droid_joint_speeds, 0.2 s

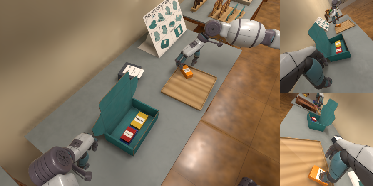R joints 87 58 -63 89 99 -61 -41, 765 -313 102, 1 1 -100, 46 89 1, 63, tips 22 16 154, 30 99 155, 6 100 155. L joints 70 66 -33 91 98 -75 -44, 711 460 176, 0 0 -100, -54 84 0, 49, tips 21 -24 153, 30 -93 155, 6 -93 155. Torso joints 445. Base. Camera 375 533 942, 42 -45 -79, -73 -68 1

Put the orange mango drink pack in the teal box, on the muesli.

[-0.05, 0.02, 0.04, -0.15, 0.13, -0.08, -0.31, 0.47, 0.000, 0.000, 0.000, 0.000, 0.000, 0.000, 0.000, 0.000, 0.000, 0.00, 0.00, 0.00, 0.00, 0.00, 0.00, 0.00, 0.59, 0.000, 0.000, 0.000, 0.000, 0.000, 0.000, 0.000, 0.000, 0.000, 0.000, 0.000, 0.000, 0.00]
